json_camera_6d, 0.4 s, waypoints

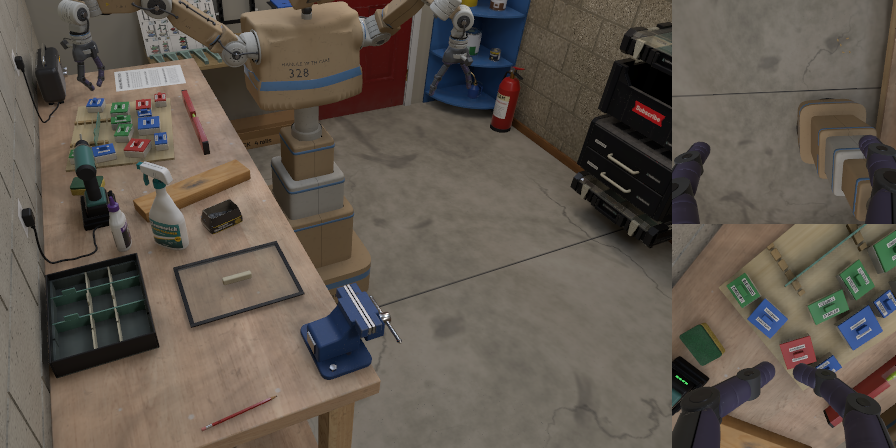R -791 -458 1816, -2 75 66, 40 -60 69, 15, tips 0 -16 146, 0 16 146. L 389 -461 1877, -2 77 63, -92 24 -32, 126, tips 0 75 146, 0 -74 147. Base. Camera 1965, 2 -78 -63
{"right": {"position": [-0.791, -0.458, 1.816], "rotation": [-0.915, -0.277, 0.294, 0.403, -0.598, 0.692], "gripper": 0.015, "thumb": [0.000, -0.016, 0.146], "index": [0.000, 0.016, 0.146]}, "left": {"position": [0.389, -0.461, 1.877], "rotation": [0.399, 0.587, -0.705, -0.917, 0.235, -0.323], "gripper": 0.126, "thumb": [0.000, 0.075, 0.146], "index": [0.000, -0.074, 0.147]}, "base": [0.000, 0.000, 0.000]}

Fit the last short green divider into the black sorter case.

{"right": {"position": [-0.791, -0.457, 1.815], "rotation": [-0.915, -0.277, 0.294, 0.404, -0.599, 0.692], "gripper": 0.015, "thumb": [0.000, -0.017, 0.146], "index": [0.000, 0.016, 0.146]}, "left": {"position": [0.389, -0.461, 1.876], "rotation": [0.399, 0.587, -0.705, -0.917, 0.235, -0.323], "gripper": 0.126, "thumb": [0.000, 0.075, 0.146], "index": [0.000, -0.074, 0.147]}, "base": [-0.053, 0.001, 0.002]}
